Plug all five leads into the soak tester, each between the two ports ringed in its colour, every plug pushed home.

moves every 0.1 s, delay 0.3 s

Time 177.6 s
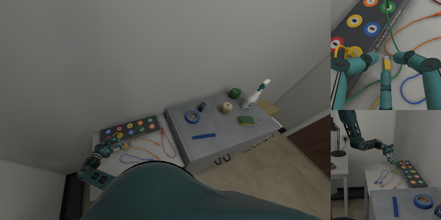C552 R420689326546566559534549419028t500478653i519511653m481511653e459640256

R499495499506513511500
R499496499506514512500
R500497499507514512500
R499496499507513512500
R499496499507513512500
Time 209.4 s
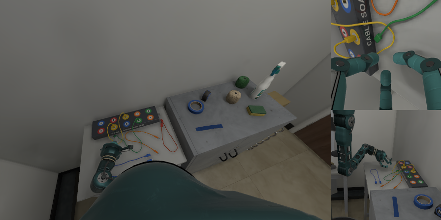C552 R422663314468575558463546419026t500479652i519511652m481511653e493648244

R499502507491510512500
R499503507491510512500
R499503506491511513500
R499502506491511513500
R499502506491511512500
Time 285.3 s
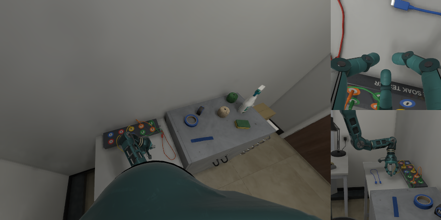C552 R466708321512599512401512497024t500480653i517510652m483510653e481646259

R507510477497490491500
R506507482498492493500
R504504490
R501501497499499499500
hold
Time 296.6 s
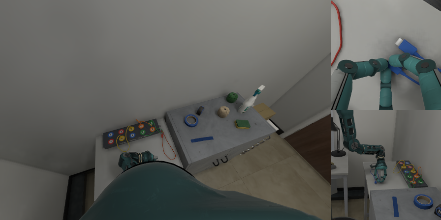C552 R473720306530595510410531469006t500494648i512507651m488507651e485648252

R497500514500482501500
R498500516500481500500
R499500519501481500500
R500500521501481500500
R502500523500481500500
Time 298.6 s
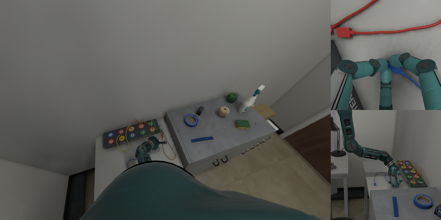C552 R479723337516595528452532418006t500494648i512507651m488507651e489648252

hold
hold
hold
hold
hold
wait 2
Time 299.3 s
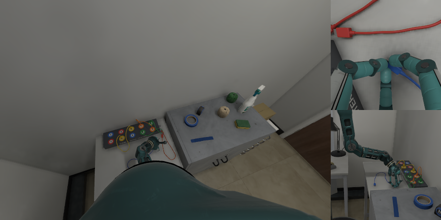C552 R479723337516595528452532418006t500494648i512507651m488507651e489648252

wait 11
Rt500497501i491495495m509495495
Rt500492503i498499498m502499498
Rt500487505i504502501m495503501
Rt500489503i505503501m494503501
Rt500493502m495503502
Rm497502501
Rm499500500
hold
hold
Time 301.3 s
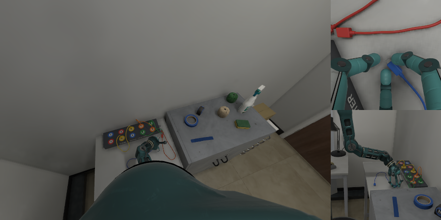C552 R479723337516595528452532418023t500480652i517510652m483510652e489648252

R500499500
R500494500
R500488501
R500479500
R499470499501500499500
R496462497505501495500
R493457494509502492500
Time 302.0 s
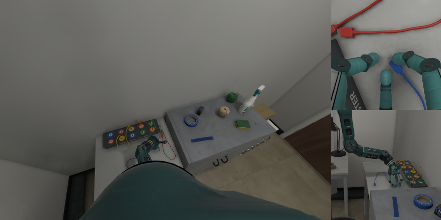C552 R479719337516595528452532418024t500479653i518510652m482510652e490648250

R492454491512503490500
R491453490514503490500
R491452489514503491500
R492452488513503492500
R493456488512503493500
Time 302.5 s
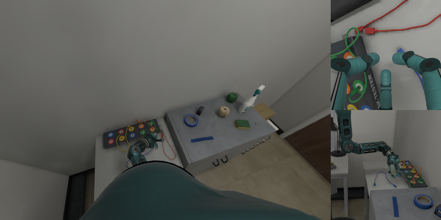C552 R476697334528587540455548425024t500479653i518510652m482510652e492648245

R493459488512503494500
R494466489511503495500
R496474491508502496500
R497485495505501497500
R499494498
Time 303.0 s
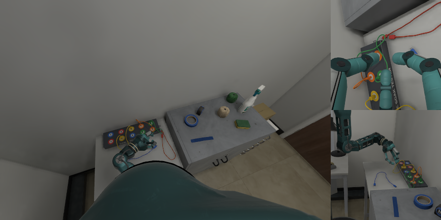C552 R472672328541572557459570441024t500479653i518510652m482510652e493648244

hold
hold
hold
R500503500
R500507500e499506500
R500512500e499513500
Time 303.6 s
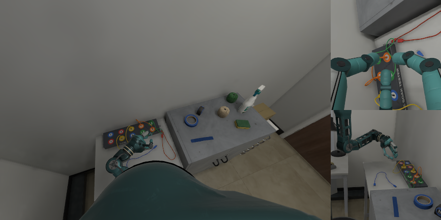C552 R472667326544567560461575446024t500479653i518510652m482510652e493648244

R500517500e499519500
R500522501e499521500
R500526500e500522500
R500526500e500521500
R500522500e500520500
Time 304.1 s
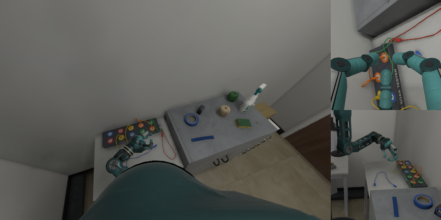C552 R472667326544567560461575446024t500479653i518510652m482510652e493650244

R500520500e500520500
R500520500e500521500
R500521500e500521500
R500520500e500521500
R500520500e500521500
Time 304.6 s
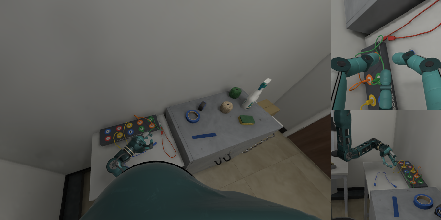C552 R472669326544566560461575446024t500479653i518510652m482510652e493648244

R500521500e500521500
R500521500e500521500
R500521500e500521500
R500520500e500521500
R500519500e499521500
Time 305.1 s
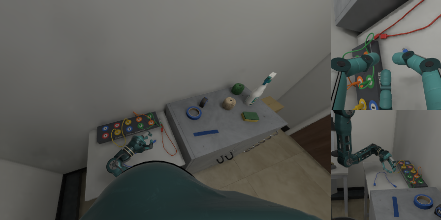C552 R472669326544567560461575446024t500479653i518510652m482510652e493649244

R500521500e500521500
R500522500e500521500
R500521500e500521500
R500519500e500521500
R500515500e499521501
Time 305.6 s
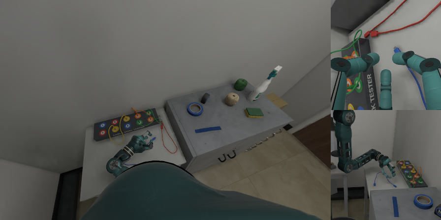C552 R472669326544567560461575446024t500479653i518510652m482510652e493649244

R500510500e499517501
R500505500
hold
hold
hold
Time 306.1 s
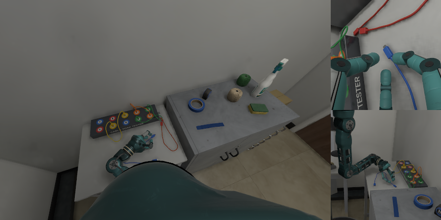C552 R472666326544567560461575446024t500479653i518510652m482510652e493648244

R504504507500506500500
R508506514500512500500
R508506514500513500500
R506506511499510500500
R503508506500505500500
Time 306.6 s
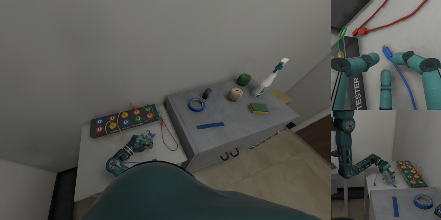C552 R473668328547567558458575449024t500479653i518510652m482510652e489648247

R502510501
R501508499500500500500
R500506500
hold
Ri500500501
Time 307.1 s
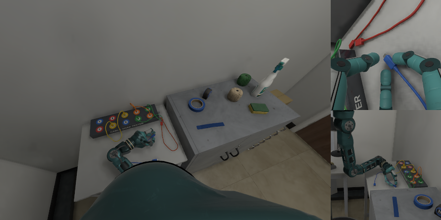C552 R476672332554567552452575454024t500479653i518510652m482510652e486648250

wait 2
Rt500505500i497498501m503498501
hold
Rt500505500i496498500m504498500
Rt500505500i495497500m504497500
Rt500505500i500500499m499500500
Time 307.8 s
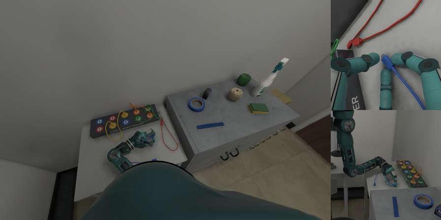C552 R475673332554567551452575454017t500483653i514508653m486508652e485648251

R500501500t500505500m499500500
Rt500505500
Rt500505500
R500501500t500502500m501500500
Rt500504497i494497497m506496497
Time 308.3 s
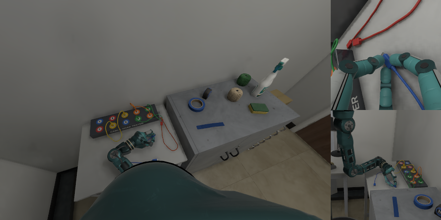C552 R475673332554567551452575454011t500490653i514508652m486508652e485648251

Rt500509494i487492493m514492492
Rt500513491i480488488m520488487
Rt500511493i480488487m520488487
Rt500507496
Rt500504498m520488487
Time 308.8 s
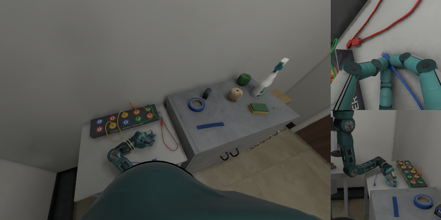C552 R475673332554567551452574454002t500501648i512507651m488507651e486648250

Rt500504497
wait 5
R500498500
R500495500
R500492500
R500489500
R500487500
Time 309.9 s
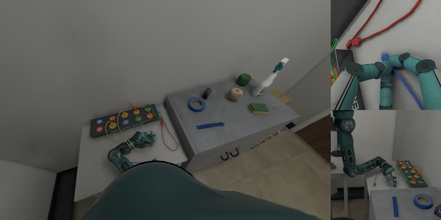C552 R475672332554567551452574454004t500503646i512507651m488507651e486648250

R500488500i481489488
hold
hold
hold
hold
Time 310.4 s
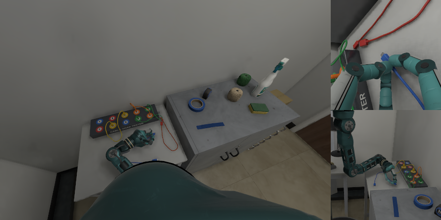C552 R475667332554567551452574454004t500503646i512507651m488507651e485648251

R495491498499498503500
R489483495498496508500
R482478492497494512500
R475478490497493514500
R467482488496491514500
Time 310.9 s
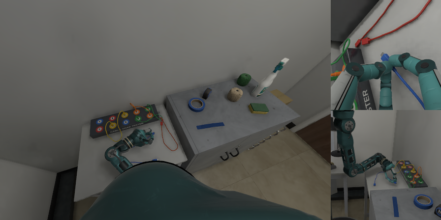C552 R473663331549570552449571451004t500503646i512507651m488507651e485648250

R461487487496489514500
R456490487496489514500
R454491487495489514500
R451491488494489514500
R450491490493490514500
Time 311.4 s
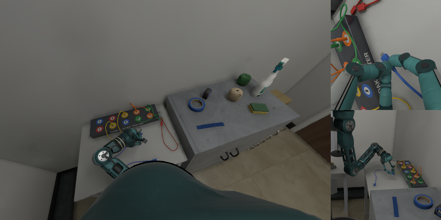C552 R454655324519583553443553438004t500503646i512507651m488507651e481647251

R449490495492491512500
R449489500490492511500
R449488504490494510500
R449488507490495510500
R449488510490495510500
